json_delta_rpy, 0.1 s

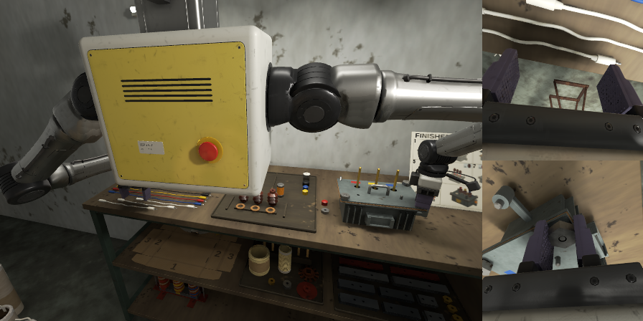R 331 -617 126, 0 0 -100, -93 37 0, 27. L 311 440 61, 0 0 -100, 0 -100 0, 94. Base. Camera -451 -207 573, 90 22 -38, 22 -97 -4

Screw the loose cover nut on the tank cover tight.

{"right": {"rotation": {"roll": 0.0, "pitch": 0.0, "yaw": -12.6}, "grip": 0.00}}
